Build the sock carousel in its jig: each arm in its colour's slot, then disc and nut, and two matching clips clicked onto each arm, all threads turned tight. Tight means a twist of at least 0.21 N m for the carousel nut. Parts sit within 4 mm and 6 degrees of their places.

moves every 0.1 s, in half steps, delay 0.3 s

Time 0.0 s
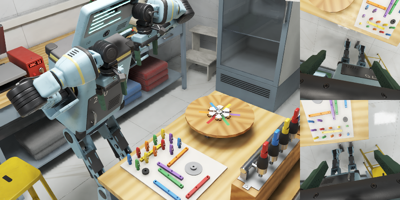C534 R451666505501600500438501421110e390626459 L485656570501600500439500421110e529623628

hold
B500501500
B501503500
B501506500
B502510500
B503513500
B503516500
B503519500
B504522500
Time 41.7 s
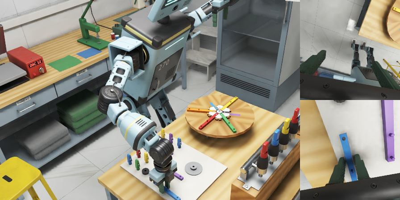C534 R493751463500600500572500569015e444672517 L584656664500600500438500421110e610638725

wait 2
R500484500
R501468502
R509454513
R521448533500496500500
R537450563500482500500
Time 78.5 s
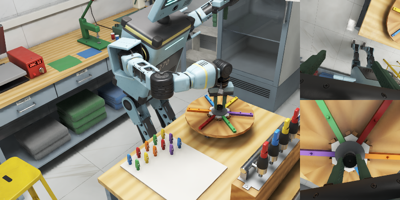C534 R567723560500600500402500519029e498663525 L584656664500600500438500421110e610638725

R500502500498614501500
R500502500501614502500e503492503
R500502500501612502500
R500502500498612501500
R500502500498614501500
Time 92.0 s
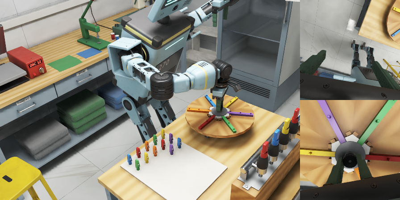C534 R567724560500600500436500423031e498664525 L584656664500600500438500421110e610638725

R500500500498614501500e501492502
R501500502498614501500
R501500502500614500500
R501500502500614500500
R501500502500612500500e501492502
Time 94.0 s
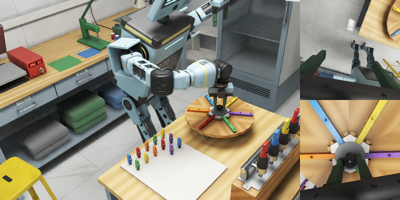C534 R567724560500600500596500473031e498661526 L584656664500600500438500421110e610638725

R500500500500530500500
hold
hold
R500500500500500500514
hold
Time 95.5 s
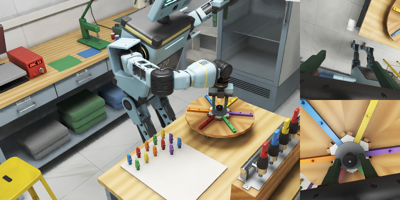C534 R567724560500600500600500504045e499661526 L584656664500600500438500421110e610638725

R500500500500386500500
R500500500502388499500
R500500500502388499500e499500498
R500500500500386500500
R500500500500386500500
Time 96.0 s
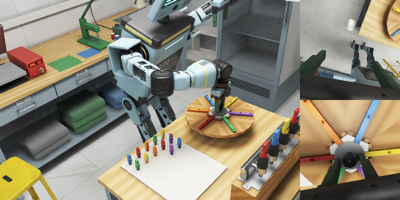C534 R567724560500600500544500590045e498662526 L584656664500600500438500421110e610638725

R500500500502388499500
R500500500502388499500
R500500500500388500500e500500500
R500500500500386500500
R500500500500386500500
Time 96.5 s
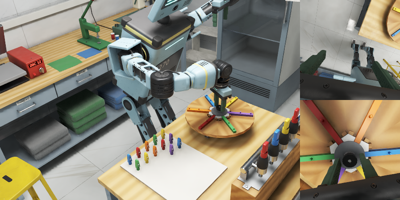C534 R567724560500600500442500582045e498664525 L584656664500600500438500421110e610638725

R500500500501386502500
R500500500501388502500e500500500
R500500500502386499500
R500500500502386499500
R500500500500386500500
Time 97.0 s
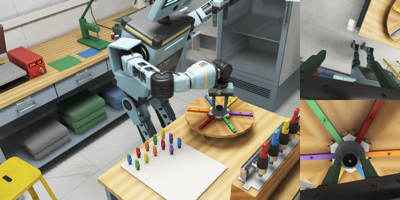C534 R567724560500600500401500488045e499664525 L584656664500600500438500421110e610638725

R500500500500388500500e501498502
R500500500500386500500
R500500500500388500500
R500502500501392502500
R500500500500416500500
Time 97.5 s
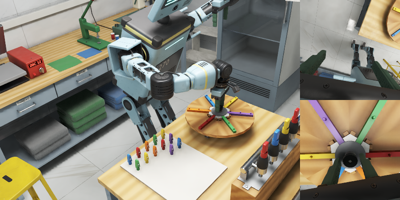C534 R567724560500600500464500407045e498665525 L584656664500600500438500421110e610638725

R500500500502444499500
R500500500500472500500
R500500500500490500460
R500500500500498500460
R500500500500502500464
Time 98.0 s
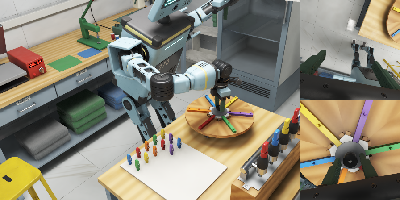C534 R567724560500600500530500405045e498666525 L584656664500600500438500421110e610638725

hold
R500500500500508500500
R500500500500546500500e500492500
R500500500500588500500
R500500500500606500500
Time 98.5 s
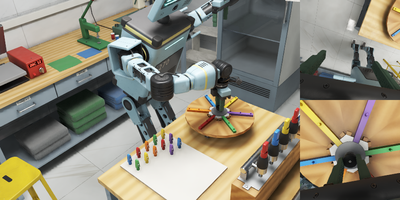C534 R567724560500600500528500404029e498666525 L584656664500600500438500421110e610638725

R500500500498610501500
R500500500498612501500
R500500500500610500500e501492502
R500500500500610500500
R500500500498612501500
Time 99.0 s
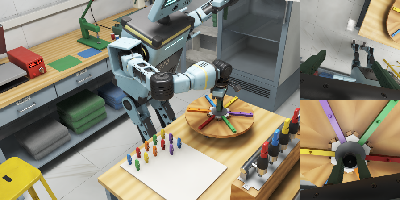C534 R567724560500600500438500421029e498665525 L584656664500600500438500421110e610638725

R501500502498610501500
R501500502500610500500
R501502502500610500500e500494500
R501502502500610500500
R501500502500610500500
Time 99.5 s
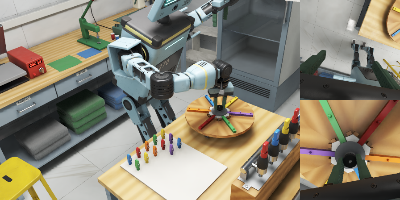C534 R567724560500600500401500514029e498664525 L584656664500600500438500421110e610638725

R501500502501610502500
R501500502501610502500e501492502
R501502502498612501500
R501502502500610500500
R501502502500610500500
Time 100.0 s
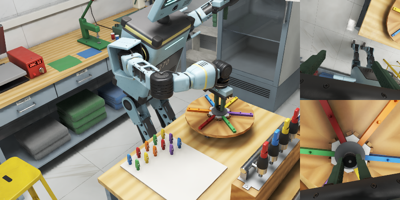C534 R566724560500600500462500593029e498663525 L584656664500600500438500421110e610638725

R501502502500610500500
R501500502501612502500e501492502
R500500500501612502500
R502500499500610500500
R502500499500612500500
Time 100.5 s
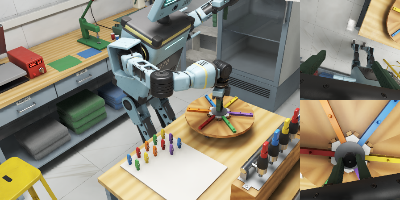C534 R566724560500600500561500579029e498662526 L584656664500600500438500421110e610638725

R502500499500608500500
R502500499498584501500e501492502
R500500500498556501500
R500500500500530500500
R500500500500512500500
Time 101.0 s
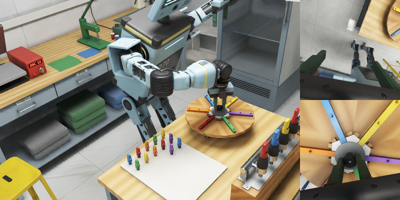C534 R567724560500600500600500496029e498661526 L584656664500600500438500421110e610638725

hold
hold
R500500500500502500513
hold
hold
